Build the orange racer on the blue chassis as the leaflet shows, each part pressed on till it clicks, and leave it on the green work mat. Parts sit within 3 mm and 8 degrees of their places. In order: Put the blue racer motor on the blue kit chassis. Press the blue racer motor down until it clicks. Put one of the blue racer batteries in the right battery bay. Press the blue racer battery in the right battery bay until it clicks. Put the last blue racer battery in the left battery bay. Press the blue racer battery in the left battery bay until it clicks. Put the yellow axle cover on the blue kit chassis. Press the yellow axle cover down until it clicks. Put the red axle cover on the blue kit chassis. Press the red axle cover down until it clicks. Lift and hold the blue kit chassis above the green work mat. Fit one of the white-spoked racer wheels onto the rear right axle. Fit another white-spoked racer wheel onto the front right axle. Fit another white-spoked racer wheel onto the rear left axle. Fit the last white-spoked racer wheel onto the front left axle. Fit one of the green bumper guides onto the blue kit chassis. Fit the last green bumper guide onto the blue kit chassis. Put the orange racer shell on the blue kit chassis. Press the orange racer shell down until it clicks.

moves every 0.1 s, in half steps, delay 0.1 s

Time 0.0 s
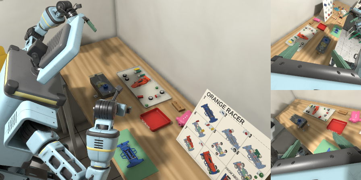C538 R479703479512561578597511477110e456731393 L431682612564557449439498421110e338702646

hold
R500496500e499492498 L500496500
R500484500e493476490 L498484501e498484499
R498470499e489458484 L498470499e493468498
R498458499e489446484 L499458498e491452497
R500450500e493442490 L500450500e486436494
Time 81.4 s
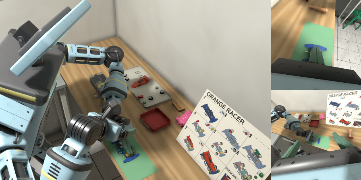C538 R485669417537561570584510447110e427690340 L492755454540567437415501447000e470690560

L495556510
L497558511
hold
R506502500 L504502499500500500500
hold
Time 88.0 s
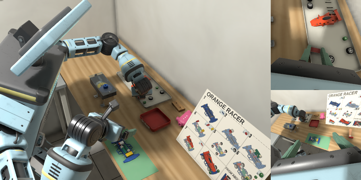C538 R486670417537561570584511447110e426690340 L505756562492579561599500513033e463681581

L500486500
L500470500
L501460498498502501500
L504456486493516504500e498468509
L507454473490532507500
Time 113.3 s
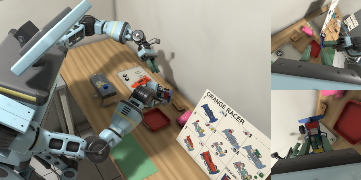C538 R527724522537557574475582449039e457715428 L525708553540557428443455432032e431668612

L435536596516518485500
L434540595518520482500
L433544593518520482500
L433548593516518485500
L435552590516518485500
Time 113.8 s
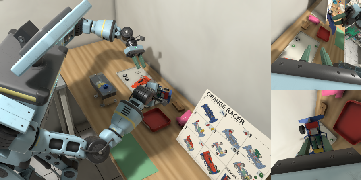C538 R527724522537557574475582449039e458715428 L506719579538562431426476437032e411671619

L436556588516520485500
L438562585515518487500
L439566583513516488500
L443570575511514488500
L452570562510512491500
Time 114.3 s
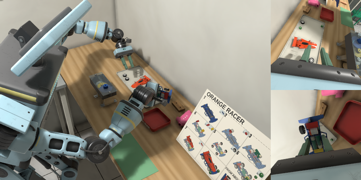C538 R527724522537557574475582449039e458715428 L488735602535567434415494448032e399672621

L464566546507508496500
L479554527503504497500
L489536514
L495516506
L500504500
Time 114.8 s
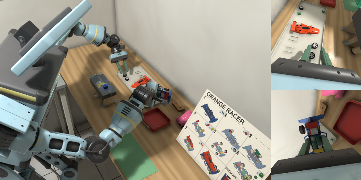C538 R527724522537557574475582449039e458715428 L481749611535568435412499452032e400673621

hold
hold
hold
L509510487502500499500
L517522474
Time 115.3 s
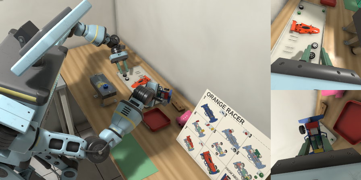C538 R527724522537557574475582449039e457715428 L481750611535568436412500452032e401674621

L519526472
L514524475
L508522483
L503518491
L503512495
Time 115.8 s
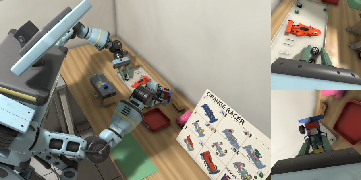C538 R527724522537557574475582449039e458715428 L485757605535568436412500452032e405676620

L502508499
hold
hold
L500500500500502500491
hold
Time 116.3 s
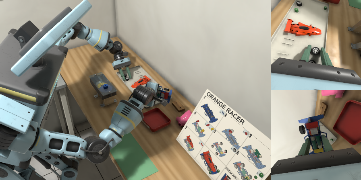C538 R527724522537557574475582449039e457715428 L485758605535568436412500453030e406676620

L500500500500500500500
hold
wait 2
L500492500500500500490
L500482500500500500490
L500470500500500500490
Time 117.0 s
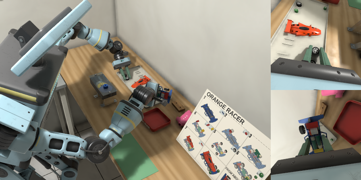C538 R527724522537557574475582449039e457715428 L486756605534568436412500453024e405676620

L501460498
L511452486497496503500
L521448471494492508500
L537440449491488513500
L547434434489484518500
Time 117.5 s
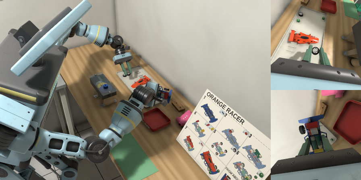C538 R527724522537557574475582449039e457715428 L490742598534568435415493448024e403673621

L553434424487480519500
L553438420485478519500
L550442416483478520500
L547442413482478518500
L542444410482478516500
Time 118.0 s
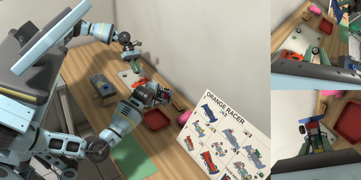C538 R527724522537557574475582449039e458715428 L504726576536564432430471435024e410673619

L537446408482478516500e531490493
L530448404481478514500
L523450401479480513500
L516462406481482512500
L512470415482486509500
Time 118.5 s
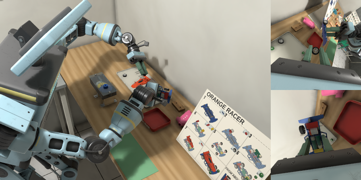C538 R527724522537557574475582449039e457715428 L513712550541557429448450431024e419671617

L509480433487490506500
L506490450491494505500
L503496474
hold
hold
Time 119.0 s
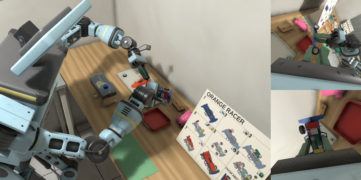C538 R527724522537557574475582449039e457715428 L514709539543553427453444432024e423671615

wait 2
L519500494500504500500
L536500487500508500500
L538500480e546496478
L531502478
L518502482
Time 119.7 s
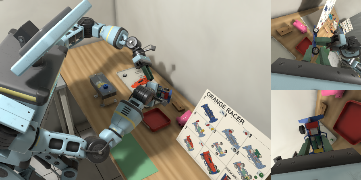C538 R528724522537557574475582449039e457715428 L520709536540553425451443434024e430671612

L507504489
L500508494
L496510493
L496512493
L496510495
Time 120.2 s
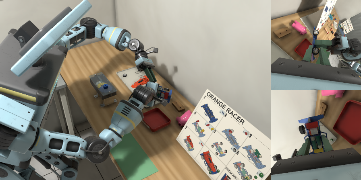C538 R527724522537557574475582449039e457715428 L522711533540553425451444434024e433672611

L496510495
L496510495
hold
hold
hold
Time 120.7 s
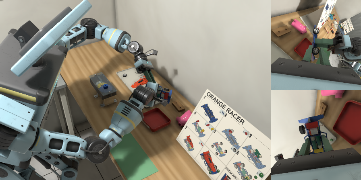C538 R527724522537557574475582448039e457715428 L522713532540553425451444434024e433672611

R502490506503502503500 L498510492
R503484512507504504500 L495518489
R503476518511506503500 L490524486
R502470522514506504500 L486530481
R503470518514506504500 L487528483
R501468518514508504500 L486528481
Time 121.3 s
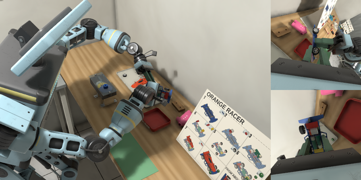C538 R528724523536557574472582450039e457715429 L522714532543551426451444433024e433673611

R501466518 L486530481
hold
R502468520513504502500
hold
hold
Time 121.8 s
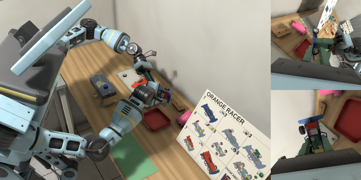C538 R528724523536558573470582451039e457715430 L522714532544551426451444433024e432673611

R500478508508500498500 L490514488
R498488501502496493500 L495502497
R499496496498496494500 L501496502
R498502494497498497500 L504492507
R498504494 L504492507
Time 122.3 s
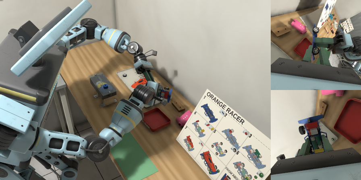C538 R528723523536557574474582449039e458715429 L521714531540553425450444434024e433673611

hold
hold
L504494507500498500510
L504494507500498500508
R498506494499496498500
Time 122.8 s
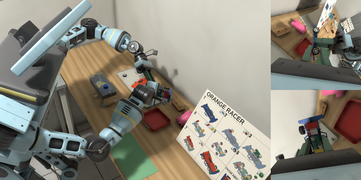C538 R528723523537557573474582449039e458715429 L522713532540553425451444434034e433672611

hold
R499502498496494493500
R500500500490486480500
R500500500482474466500 L501494504
R500500500476464453500 L501484510
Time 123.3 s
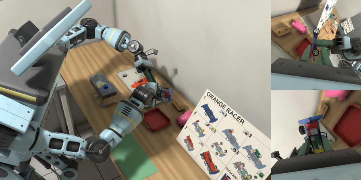C538 R527724522536557573493580441039e459714427 L522712533540553425451444434032e433672611

R500500500472456446500 L494482529500502500500
R498500501470452440500 L484492551
R498502501469452438500 L470508574505502494500
R498500501469452438500 L458524592510502491500
R500498500469450436500 L451538602513504488500
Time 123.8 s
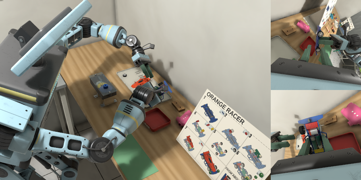C538 R527724522536557573560546434039e463708421 L516712549541555427448448432032e422672616

R500500500469450436500 L449544603514504485500
R499502498469452438500 L446548601518506484500
R498500499469452438500 L446548601520508484500
R500500500469450436500 L446548601520508484500
R500500500467450437500 L446550599522508483500
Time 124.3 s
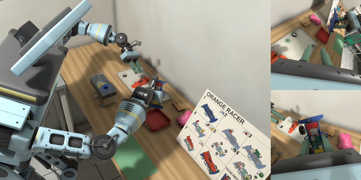C538 R527724522536557574592489463039e466703418 L502724574545559433439466429032e405672620

R500500500467452439500 L446550599522508483500
R500500500469452438500e505488496 L444550600521508486500e451496502
R499502498469450436500e508478491 L444550600521508487500
R498502499469450436500 L445550597519508488500
R500498500470454440500 L449550594516508491500
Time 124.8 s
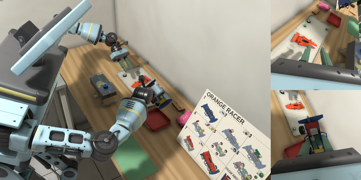C538 R527724522536557574567429522039e469695415 L485739604550566443430492429032e389670621

R500500500472458446500 L455548586515506494500
R500500500476464455500 L464542569511504495500
R500500500483472465500 L476536547
R500500500489482478500 L489526526
L497514511
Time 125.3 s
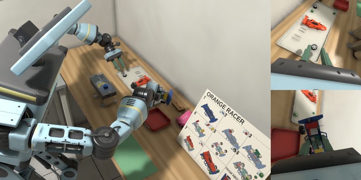C538 R527724522536557574527418550039e470691414 L476749620550568446427500431032e389671621

hold
L499500498
hold
L507504494
L516516483
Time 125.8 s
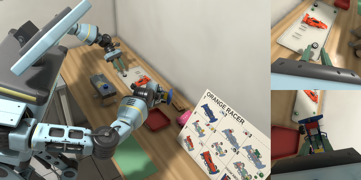C538 R527724522536557574525418552039e470690414 L477750620550568447427500431032e391671621

L522524477
L522524477502500499500
L516522483
L509520489
L505514494
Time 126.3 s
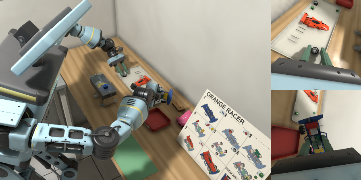C538 R527724522536557573525418552039e470690414 L481756615550568447427501431032e395673621

L502510499
hold
L500502500
L500500500500500500491
hold
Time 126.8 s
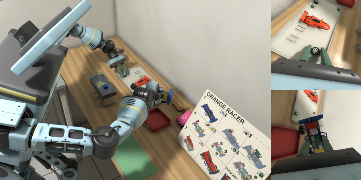C538 R527724522536557574525418552039e470690414 L482758615550568447427501431032e397673621

hold
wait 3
L500492500500500500490
L500484500500500500490
L500470500500500500490
L503460497
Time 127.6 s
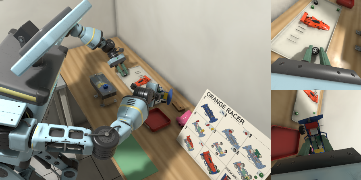C538 R527724522536557574525418552039e470690414 L482756615550568447427500431024e396673621

L513452481495500504500
L527446463490498507500
L543440441486494510500
L556436423483492513500
L561438409479492514500
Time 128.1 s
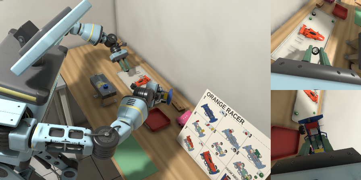C538 R527724522536557573525418552039e470690414 L489741605548567443430490429024e396671621

L559444403479490514500
L556446400479490514500
L551446397479490514500
L544448395479490514500
L539452391479490514500e548498492
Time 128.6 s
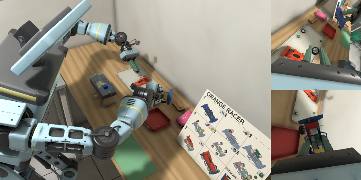C538 R527724522536557573525418552039e470690414 L505725578545561435439467428024e407672620

L534454388479490513500e547492490
L527454386479490513500
L518464392480492510500
L515472404483494507500
L511484424487496506500
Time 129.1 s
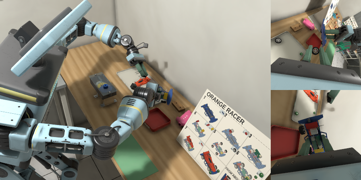C538 R527724522536557573525418552039e471690414 L512714550544554428449449431024e418671617

L507492446493498504500
L502498472
L500500492
hold
hold
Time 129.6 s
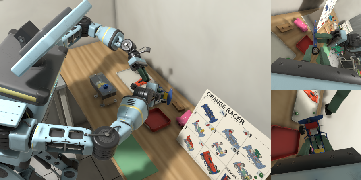C538 R527724522536557574525418552039e471690414 L514712538544551426452443433024e424671615

L515492495501500502500
L529486492501500504500
L533490484
L530498481
L521502486
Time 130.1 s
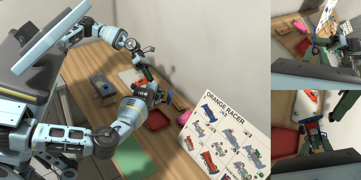C538 R527724522536557573525418552039e471690414 L520710535543552426453443433024e429670613

L510504491
L500508494
L496512493
L496512493
L498510492
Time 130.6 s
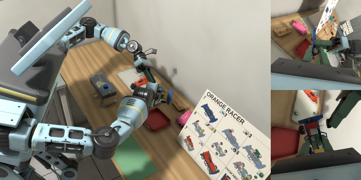C538 R527724522536557574525418552039e471690414 L522712533543552426453443433024e432671611

L496510495
L496508495
L497504497
L499502498
hold
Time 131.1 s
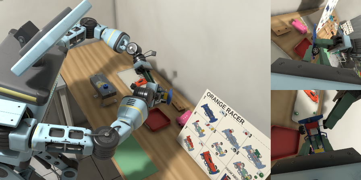C538 R527724522536558573525418552039e471690414 L521714531543552426453443433024e432672611

hold
R502492506504502501500 L496508495
R503486510507504502500 L495516489
R504482513509504503500 L492522488
R501474518512504505500 L489526484
R502470520513506502500 L489528483
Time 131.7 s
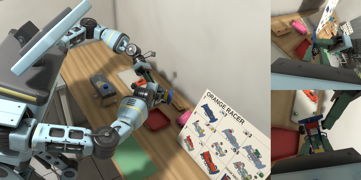C538 R528724523536557574527418550039e470691415 L521715531545550426453443432024e432672611

R502468522513506502500 L486528481
R502468520 L486528479
hold
hold
R501478512508500498500 L490514488
R499488502503498497500 L495502497
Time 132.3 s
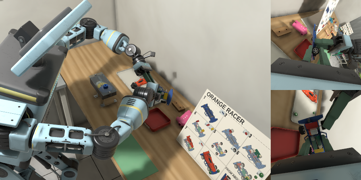C538 R528724523536557573528418550039e470691415 L521715531546550427453444432024e432672611

R499496498499498498500 L499496502
R500502494498498499500 L502492506
R500506494 L504492507
hold
hold
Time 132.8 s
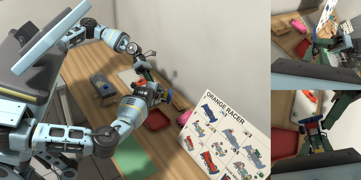C538 R527723523536557574526418550039e471690415 L521714531542552426452443433024e433672611

R498508494497498497500 L502494506
hold
hold
L504494505500498500510
L504494505500498500508
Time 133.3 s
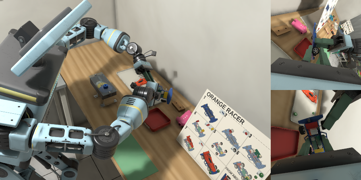C538 R527723523537557574526418551039e471690415 L521714531542552426453443433024e432672611

hold
R499500498
L499498502
L500488508
L501476516
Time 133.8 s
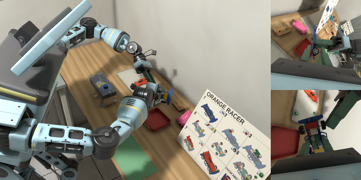C538 R527724522536557573525418552039e471690414 L521713532543552426453443432032e432671611

L496460530500498500500
L493446546503494497500
L498440571514480490500
L503450589521466486500e439470526
L509492574522464489500e458480514
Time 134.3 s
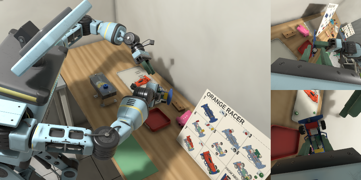C538 R527724522536557573525418552039e471690414 L521702543550554432456448427032e424668615

L515538550521470492500e483494507
L519560536521472494500
L517564530522472496500
L514558525520472496500
L511562522520472498500
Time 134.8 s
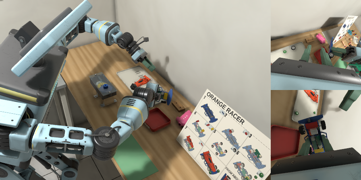C538 R527724522536557573525418552039e471690414 L524711559571560465480469407032e420666617

L516572525523468500500
L521594529528462504500
L522608533529458506500
L520606532525464507500
L516594527519474507500
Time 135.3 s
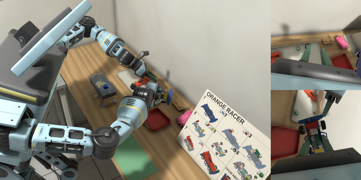C538 R527724522536557573525418552039e471690414 L529736566574567504513492401032e435673610

L512572519510484505500e540524472
L510548512
L506520505502498499500
hold
L498498501
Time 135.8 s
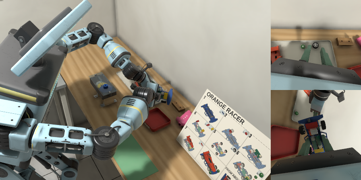C538 R527724522536557573525418552039e471690414 L532750570571568516523500403032e440678606

hold
L507504502
L522514504
L531520506
L531524506501502502500
